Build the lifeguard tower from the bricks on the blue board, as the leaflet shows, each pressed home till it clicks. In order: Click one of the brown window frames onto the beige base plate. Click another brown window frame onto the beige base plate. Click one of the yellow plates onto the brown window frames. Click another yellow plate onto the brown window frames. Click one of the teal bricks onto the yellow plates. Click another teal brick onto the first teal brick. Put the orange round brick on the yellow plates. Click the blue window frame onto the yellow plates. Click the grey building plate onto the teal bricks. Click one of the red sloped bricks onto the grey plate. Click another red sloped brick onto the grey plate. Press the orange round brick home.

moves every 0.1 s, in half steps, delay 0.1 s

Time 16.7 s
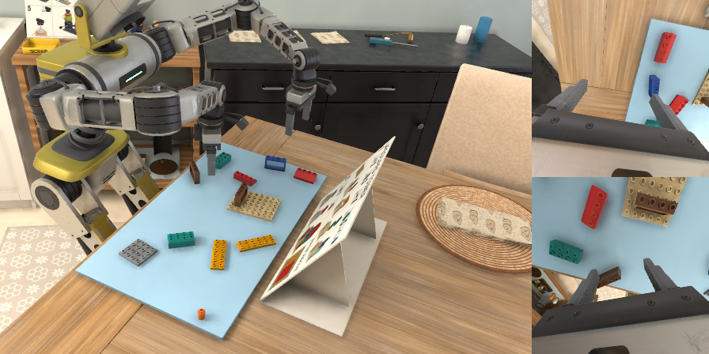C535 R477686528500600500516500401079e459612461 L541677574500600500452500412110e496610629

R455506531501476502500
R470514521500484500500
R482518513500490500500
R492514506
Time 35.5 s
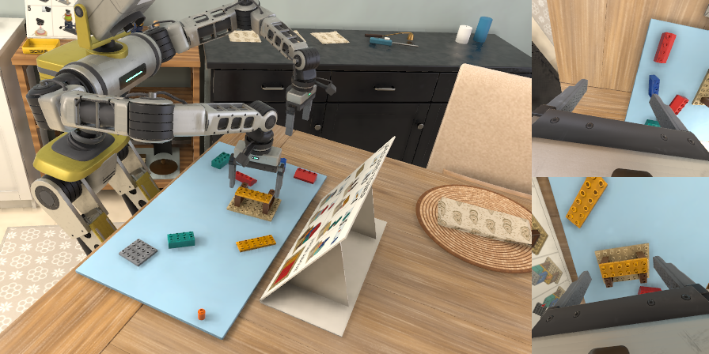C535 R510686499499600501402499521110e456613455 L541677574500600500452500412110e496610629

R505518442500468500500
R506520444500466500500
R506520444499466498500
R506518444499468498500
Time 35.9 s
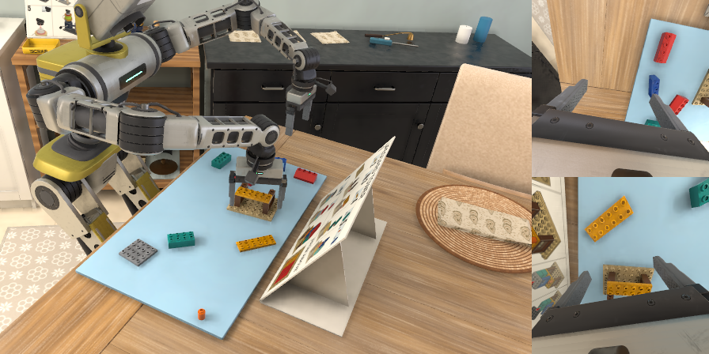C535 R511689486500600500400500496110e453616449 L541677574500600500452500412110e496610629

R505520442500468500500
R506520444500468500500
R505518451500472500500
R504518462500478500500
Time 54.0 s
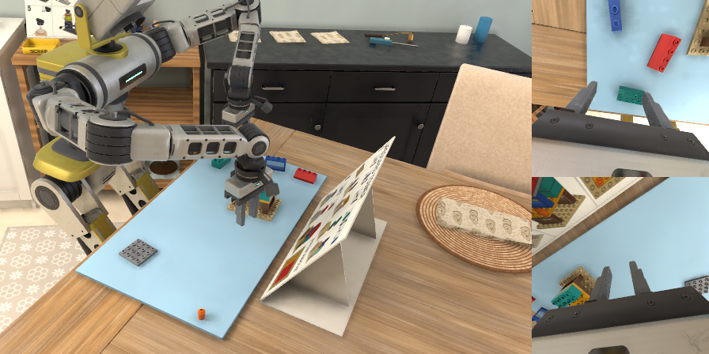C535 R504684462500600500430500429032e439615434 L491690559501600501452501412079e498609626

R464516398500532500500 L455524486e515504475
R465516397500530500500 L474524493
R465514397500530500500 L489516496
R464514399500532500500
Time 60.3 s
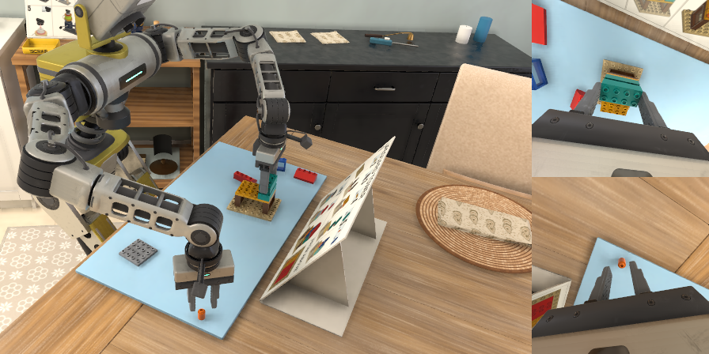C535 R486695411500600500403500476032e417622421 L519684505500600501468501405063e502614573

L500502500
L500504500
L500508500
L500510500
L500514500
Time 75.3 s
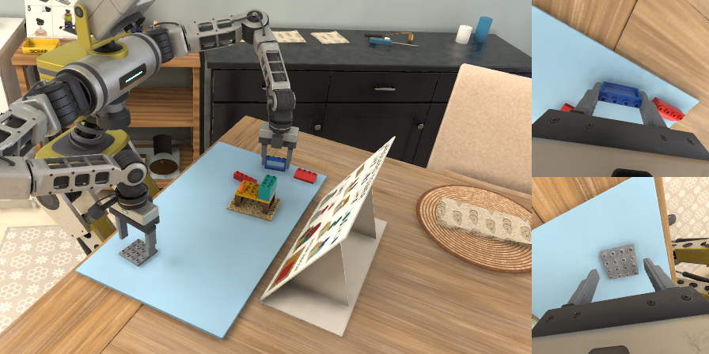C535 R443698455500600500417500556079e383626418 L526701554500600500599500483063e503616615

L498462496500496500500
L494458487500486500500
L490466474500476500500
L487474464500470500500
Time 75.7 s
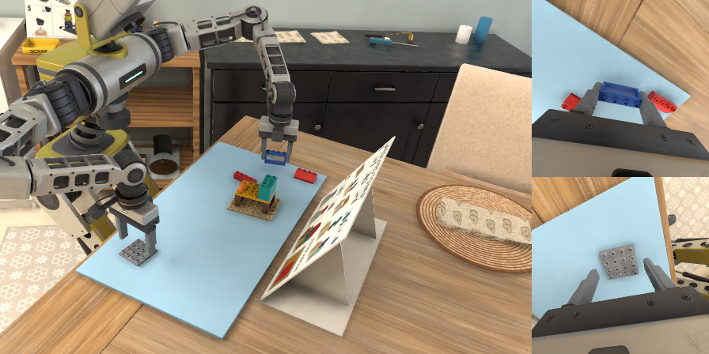C535 R443698455500600500417500556079e383626418 L525694552500600500600500490063e503613615

L485482460500468500500
L486484462500466500500
L486484462500464500500e501482466
L485486460500464500500
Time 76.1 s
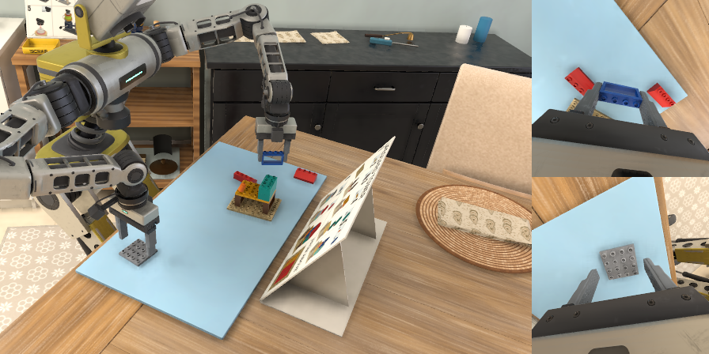C535 R443698455500600500417500556079e383626418 L522690544500600500599500515063e503610609

L485486460500466500500
L485486460498466501500
L487484460498464501500
L485484460500464500500
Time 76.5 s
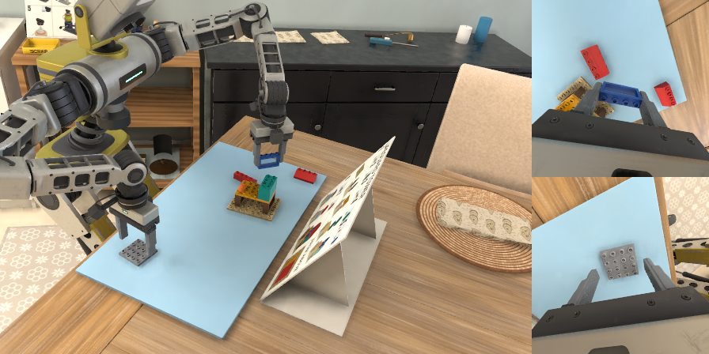C535 R443698455500600500417500556079e383626418 L519687535500600500591500541063e503607602

L485486460500466500500
L485486460500466500500
L485486460500464500500
L485488460500464500500
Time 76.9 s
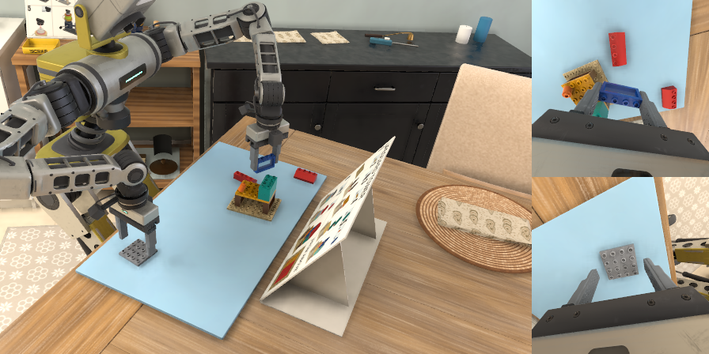C535 R443698455500600500417500556079e383626418 L516684526500600500577500563063e503605594

L485490460500466500500
L487490460500466500500
L485490460500466500500e489486459
L485494460500464500500
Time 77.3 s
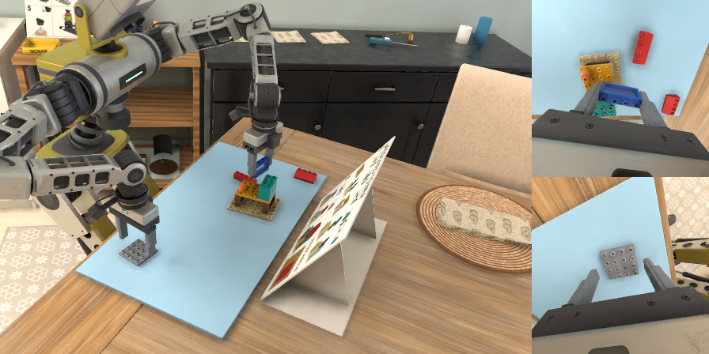C535 R443698455500600500417500556079e383626418 L513682518499600500558500581063e502603586

L485498460500466500500
L488506466500470500500
L490510474500476500500
L495518485498484501500
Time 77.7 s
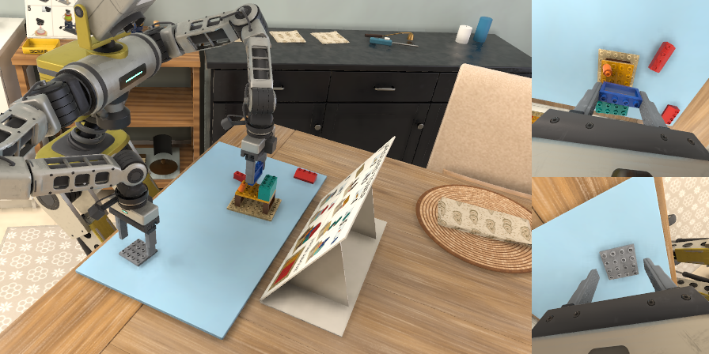C535 R443698455500600500417500556079e383626418 L510682510500600500537500593063e499602577

L497524493498492501500
L498520496
L499512498
hold
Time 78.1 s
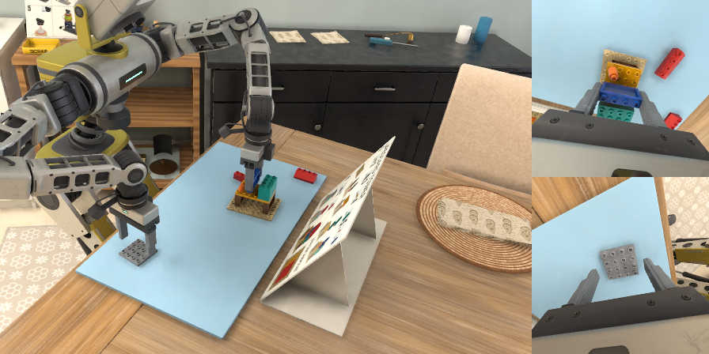C535 R443698455500600500417500556079e383626418 L509686508499600500531501595063e499604575

hold
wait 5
L502504499500498500500
L502508499
hold
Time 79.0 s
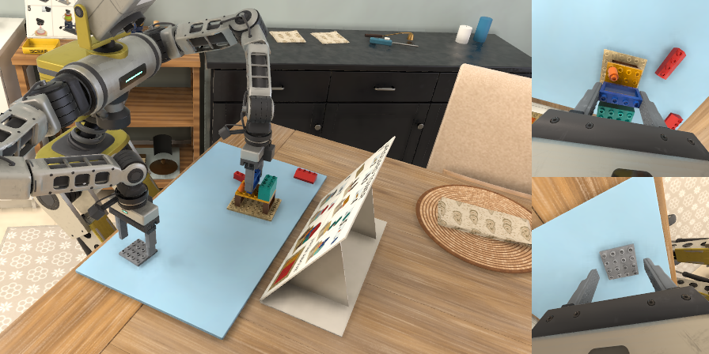C535 R443698455500600500417500556079e383626418 L509686508499600499531501595063e499604575

hold
hold
L500502500
L500504500
L500508500
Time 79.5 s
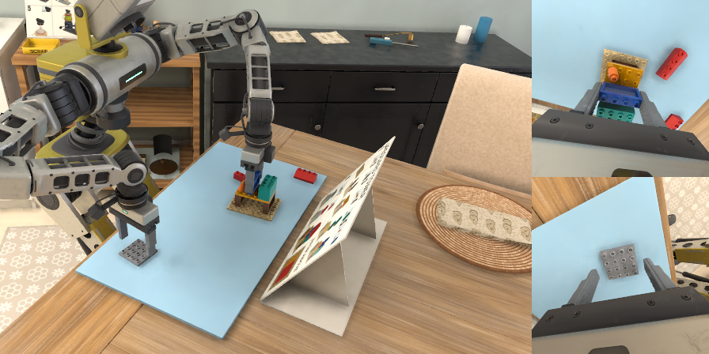C535 R443698455500600500417500556079e383626418 L509687508499600499531501595063e500605574

L500510500
L500512500
L500514500
R502500499 L500516500
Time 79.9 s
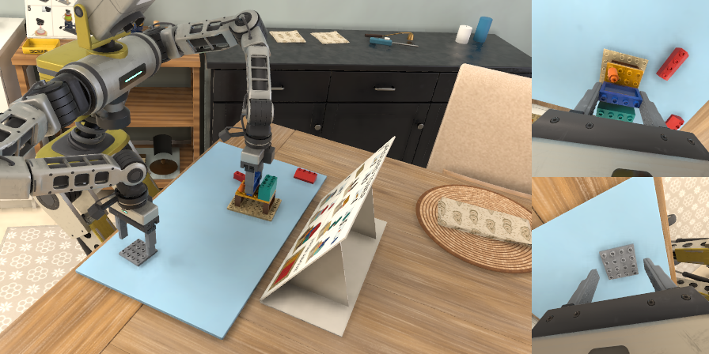C535 R443698455500600500417500556079e383626418 L509688508499600499531501595063e500605574

L500516500
L500514500
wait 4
L500508500
L500502500500500500510
L500500500
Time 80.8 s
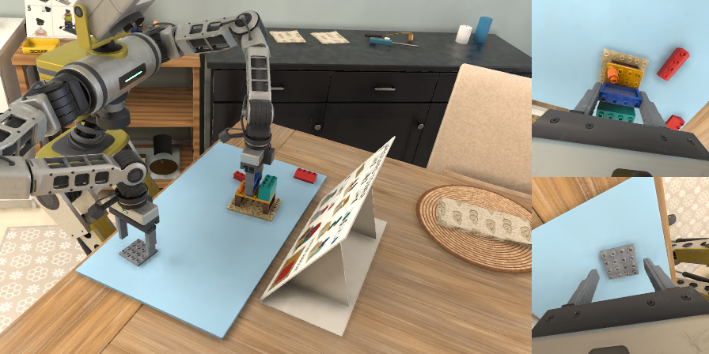C535 R443698455500600500417500556079e383626418 L509689508500600500531501595063e500606574

hold
hold
R500502500 L500496500
R500512500 L500480500
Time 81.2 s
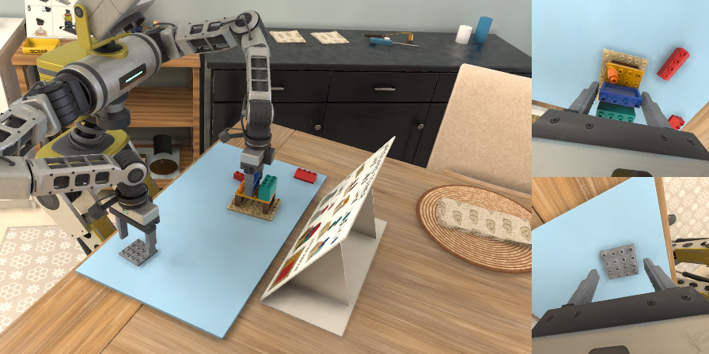C535 R443698455500600500417500556079e383626418 L509689508500600500531501595073e500605574

R500524500 L501458502500498500500
R500528500 L504440509500494500500
R501524502 L511434523500490500500
R501516502 L520454546500480500500
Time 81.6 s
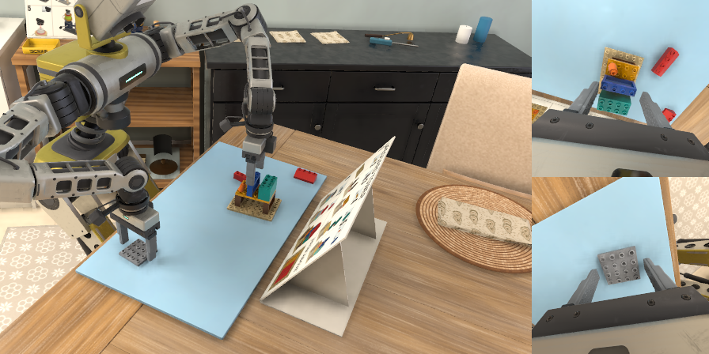C535 R443702455500600500417500556079e384627418 L510679509500600499528501596073e499601576

R500508500500500500460 L531482567500470500500
R500502500500500500460 L536498578501464502500
R500500500500500500460 L536500578501464502500
R500500500500500500490 L535500576500464500500e496486560
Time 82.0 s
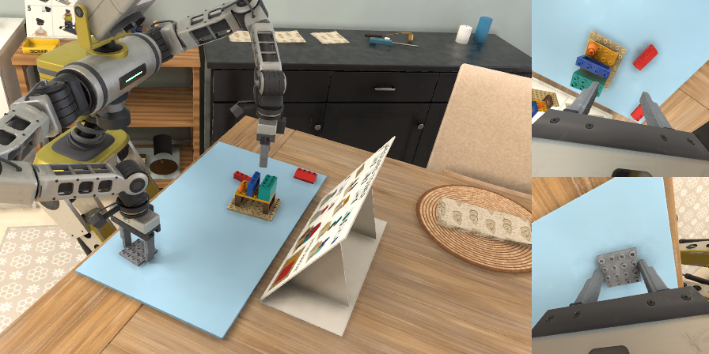C535 R443704456500600500417500556063e385627418 L517674524499600499506501600073e499597589

R500500500500500500490 L535500576502464499500e494490561
R500500500500500500490 L536500578502464499500e499508567
L536500578500464500500e501518571
L536500578500464500500e500524569
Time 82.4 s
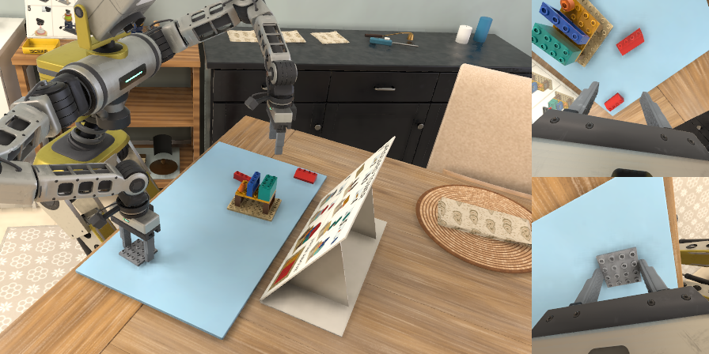C535 R443704455500600500417500556063e385627418 L524674541500600499479501598073e499596603

L535500576503464501500e497526566
L535500576503464501500e495530563
L536500578500464500500e489524561
L536500578500464500500e486516554
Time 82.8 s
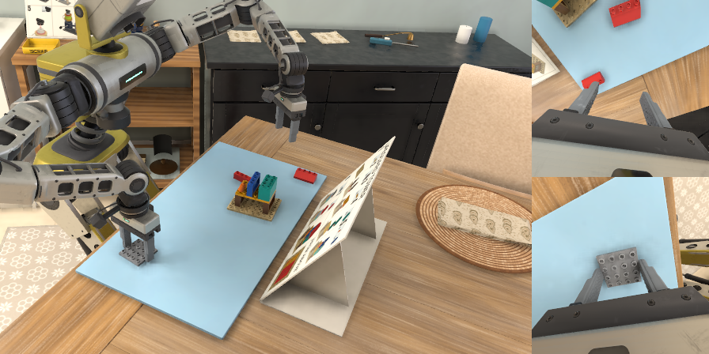C535 R443704455500600500417500556063e385627418 L532674557500600500453500588073e498602617

L536498578502464499500e486520549
L535498576502464499500e487526546
L535500576500464500500
L536500578500464500500
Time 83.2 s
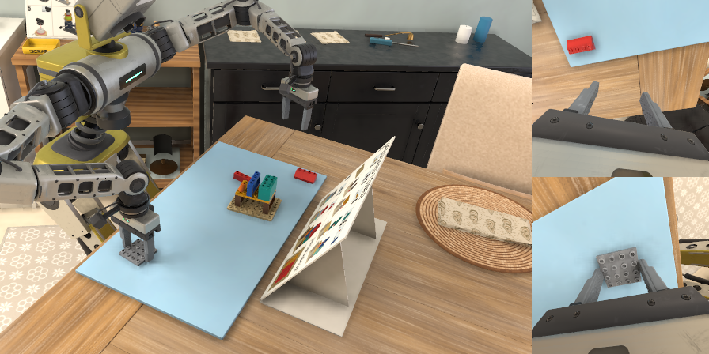C535 R443704456500600500417500556063e385627418 L540674574500600500431500572073e495607629

L535500576500466500500
L532500567502470499500e490518525
L527504556502474499500e494520519
L519512540500480500500
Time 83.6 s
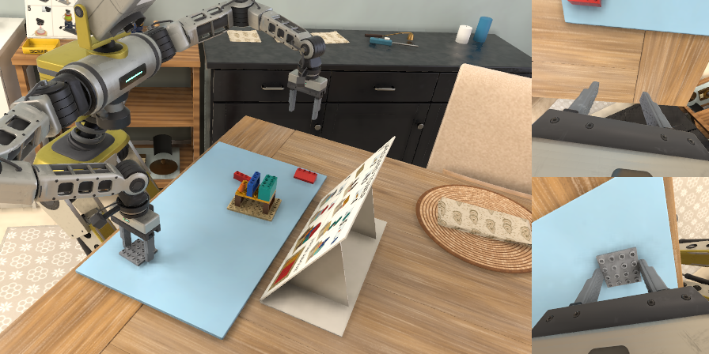C535 R443704456500600500417500556063e385627418 L547674590500600500415500553073e492610636

L510518526500488500500
L504514513
hold
hold
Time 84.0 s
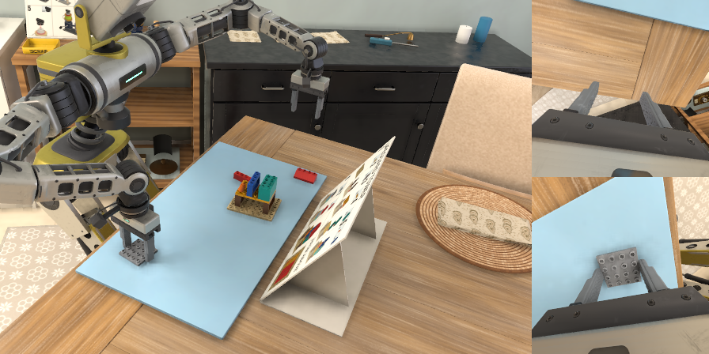C535 R443704456500600500417500556063e385627418 L549677595500600500412500547073e492613638

hold
R503480501
R507460505500498500500
R530452521500496500500
R554456538500494500500
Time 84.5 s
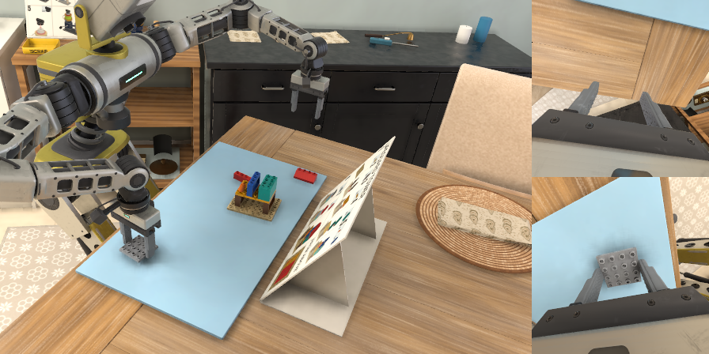C535 R444700456500600500417500555063e385627418 L549677595500600500412500547073e492613638

R574462551501492502500
R583466560500492500500
R586468563500492500500
R586468563502490499500
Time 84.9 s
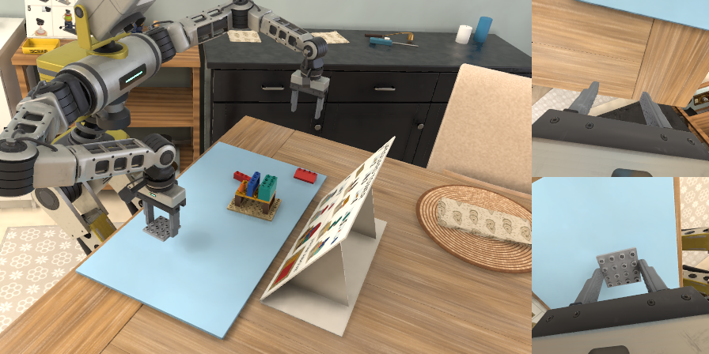C535 R458691466500600500414500551063e406619419 L549677595500600500412500547073e492613638

R587468560502490499500
R587468560500490500500
R588468562499490498500
R586468563501492497500
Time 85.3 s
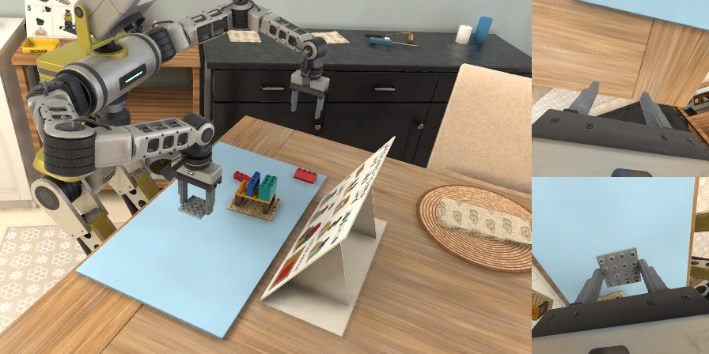C535 R477684479499600500410499544063e429614428 L549677595500600500412500547073e492613638

R585468561502492499500
R587470560500490500500
R590476561499490498500
R588484562499492498500e562494581
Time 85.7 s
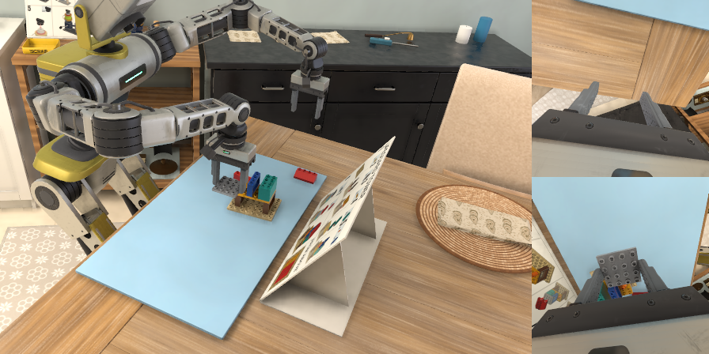C535 R496677493499600500408499538063e446612442 L549677595500600500412500547073e492613638

R575492555501492497500
R560502542501492497500
R541514525 L500500500
R521522512
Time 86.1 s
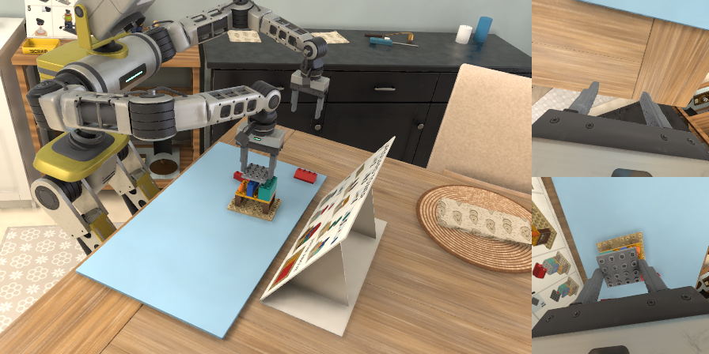C535 R512675505499600500405499532063e458613458 L549677595500600500412500547073e492613638

R508520503
R502514499
hold
R500502500
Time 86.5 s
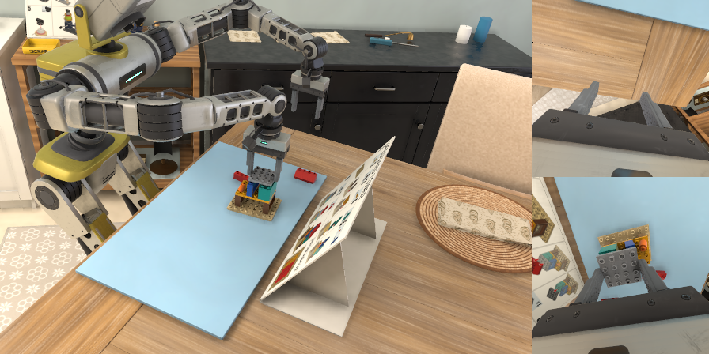C535 R515679506500600500405500532063e460615461 L549677595500600500412500547073e492613638

hold
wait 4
R500504500
R497506499
hold
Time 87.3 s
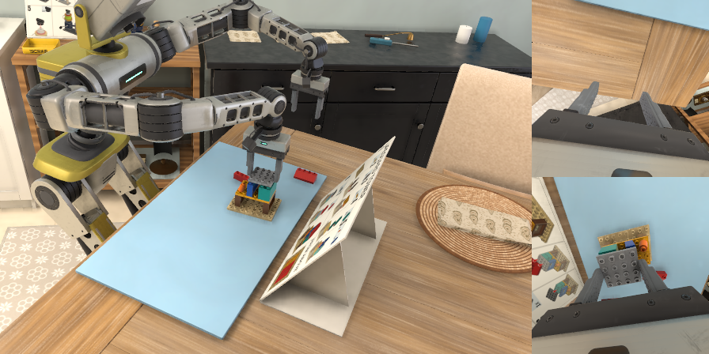C535 R515680506500600500405500532063e460616461 L549677595500600500412500547073e492613638

hold
hold
R502500499
hold
hold
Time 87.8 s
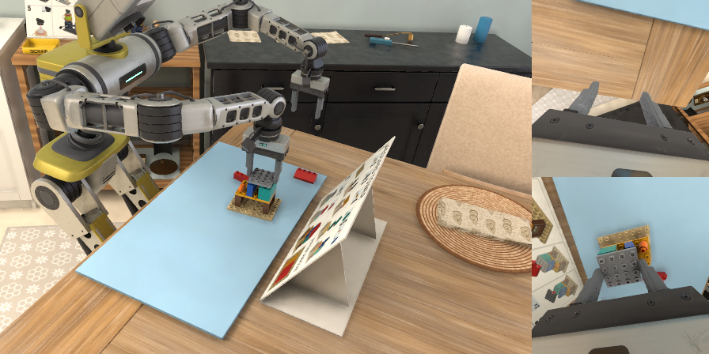C535 R515680506500600500405500532063e460616461 L549677595500600500412500547073e492613638

hold
R500500504
R498500505
R499500503
R501500497
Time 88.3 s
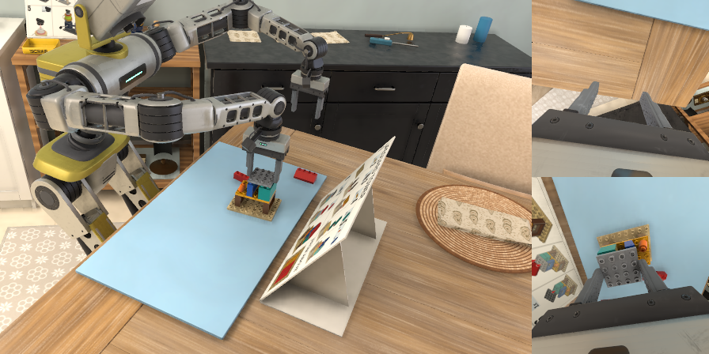C535 R515680507500600500405500532063e460616461 L549677595500600500412500547073e492613638

R502500495
hold
hold
hold
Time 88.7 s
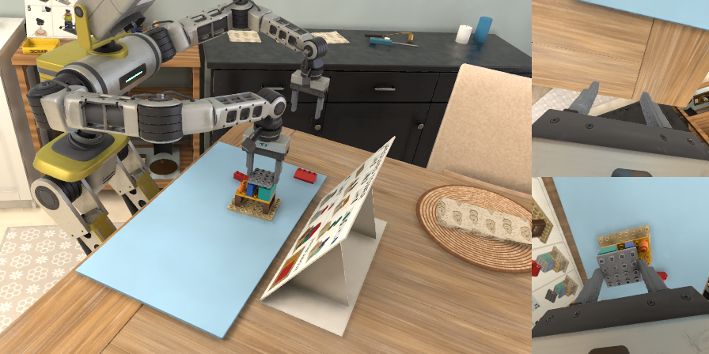C535 R515680506500600500405500532063e460616461 L549677595500600500412500547073e492613638

R500502500
R500506500
R500508500
R500510500
R500512500
hold
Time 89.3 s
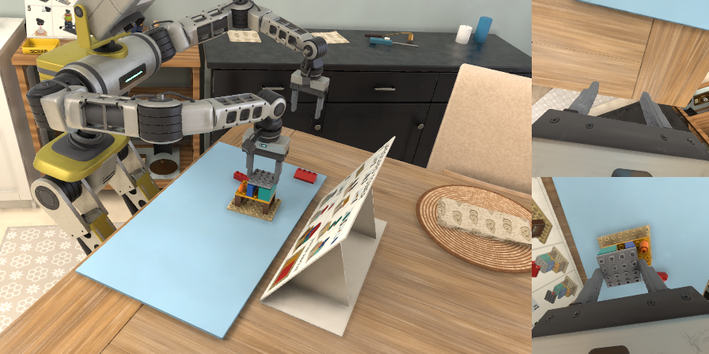C535 R515681506500600500405500532063e460616461 L549677595500600500412500547073e492613638

R500512500
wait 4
R500506500
R500502500500500500510
R500500500
hold
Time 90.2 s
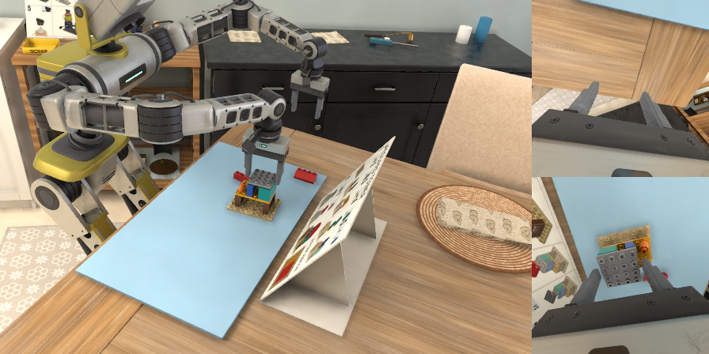C535 R515681506500600500405500532073e460616461 L549677595500600500412500547073e492613638

hold
R500496500
R500486500
R500476500
R500482500
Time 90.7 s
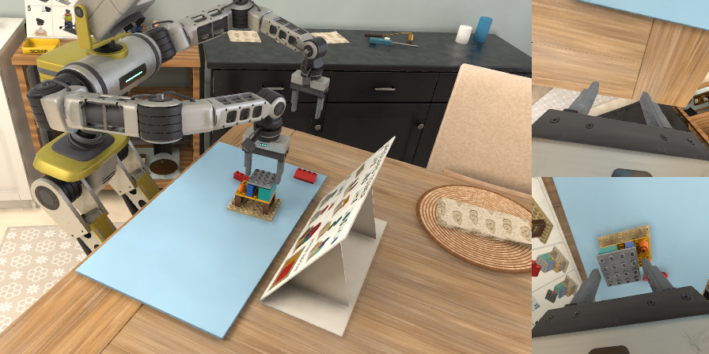C535 R515680506500600500405500532073e460616461 L549677595500600500412500547073e492613638

R500492500
hold
hold
R500500500498500501465
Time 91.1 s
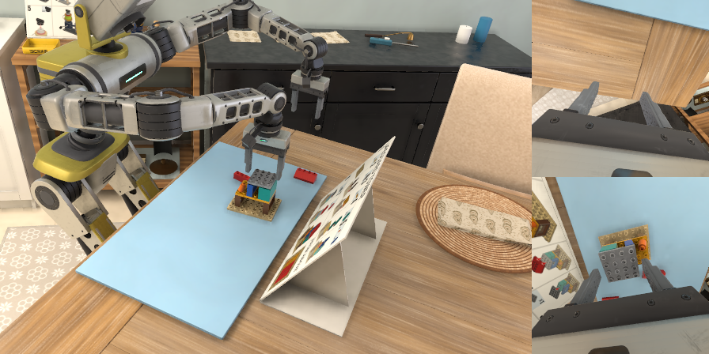C535 R515677506500600500405500532073e459614461 L549677595500600500412500547073e492613638

hold
hold
hold
R500502500
R500508500
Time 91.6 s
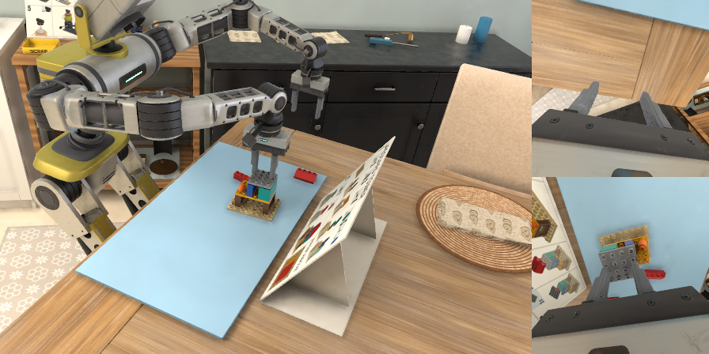C535 R515677506500600499405500532038e459614461 L549677595500600500412500547073e492613638

R500514500
R500520500
R500522500
R500530500
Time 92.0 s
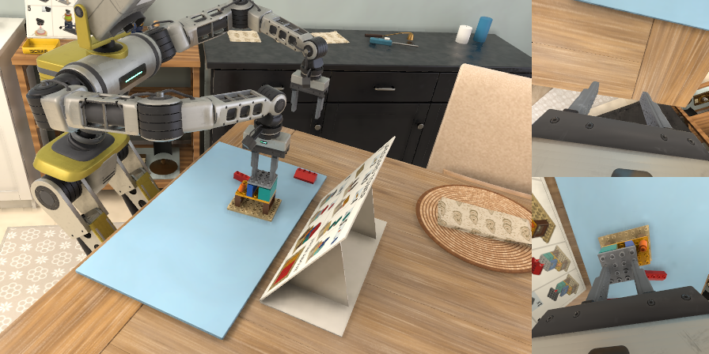C535 R515679506500600500405500532038e460615461 L549677595500600500412500547073e492613638

R500538500501500502500
R500542500
R500540500
hold
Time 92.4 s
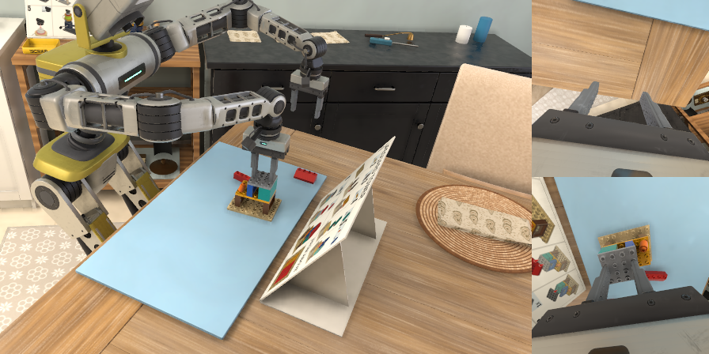C535 R515679506501600500405501532038e460616461 L548677595501600500412501547073e492613638

L504502498501498502500
hold
hold
hold
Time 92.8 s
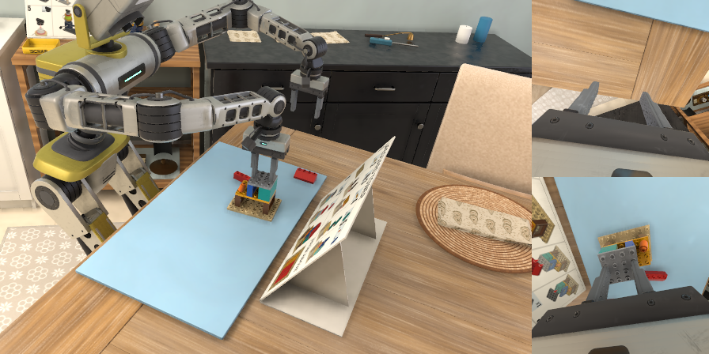C535 R515679506501600500405501532038e460616461 L548676595500600500411500546073e492613638

R500520500
R500500500
R497480504
R495466513500502500500
R485472538500510500500
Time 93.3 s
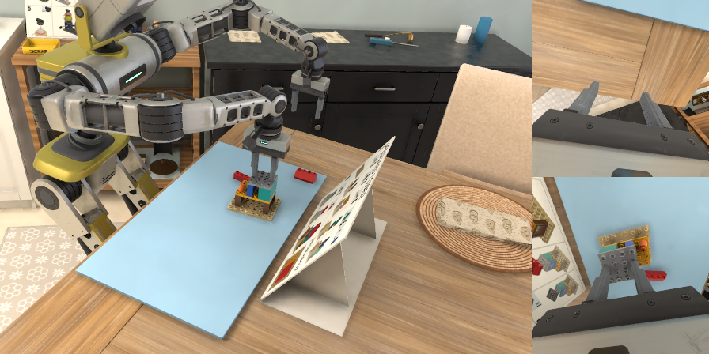C535 R515677507500600500405500532038e460614461 L549677595500600500411500546073e492613638

R476490565500518500540
R472512580500520500540
R470532581500520500525 L501502502
R472554576500520500500
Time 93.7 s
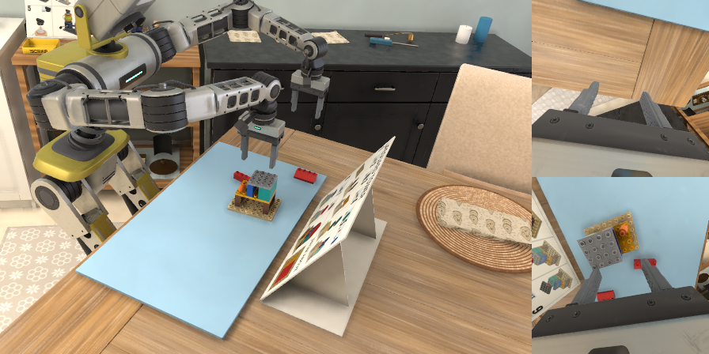C535 R511675518500600500409500542078e461613467 L549677595500600500411500546073e492613638

R475564568502518499500
R480562554502514499500
R485554538500510500500
R492542524500506500500
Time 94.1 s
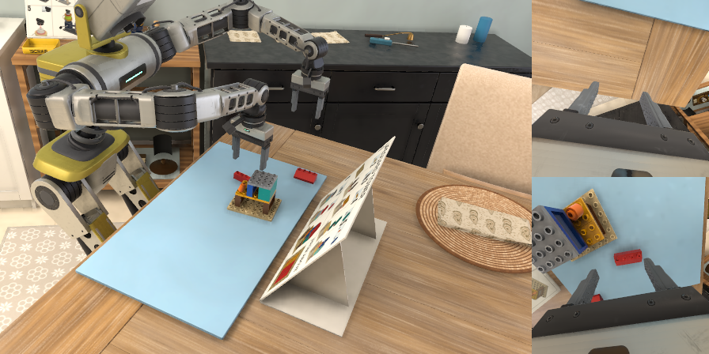C535 R505688533500600500416500554080e465618475 L549677595500600500411500546073e492613638

R495532513
R498516505e501500506
hold
hold
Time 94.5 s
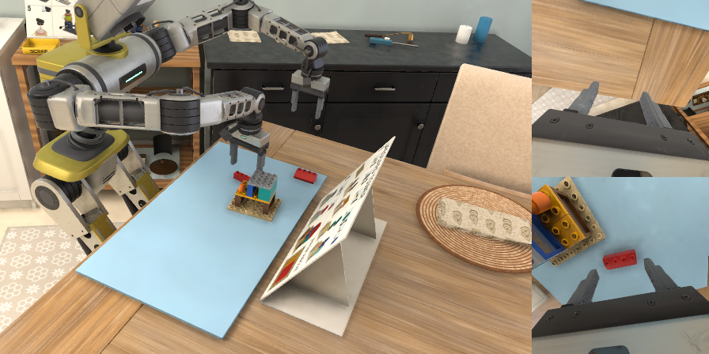C535 R504695537500600500417500556080e466621478 L549677595500600500411500546073e492613638

R500500500
hold
hold
R500512500
R499524498
